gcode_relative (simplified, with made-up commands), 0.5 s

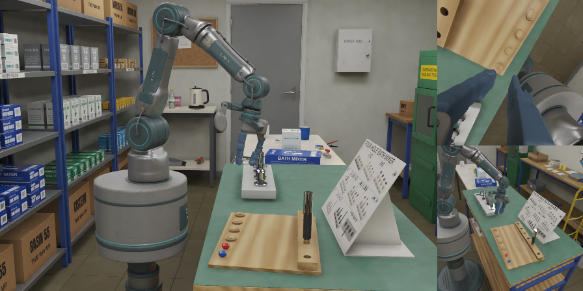R 373 -149 208, -19 -2 -98, -97 -17 20, 28. Base. Camera 395 -1672 528, -6 98 -17, 100 6 0

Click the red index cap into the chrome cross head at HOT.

G91 G1 X-13.6 Y-119.7 Z-4.7 A-0.5 B2.6 C-1.3 S28.1
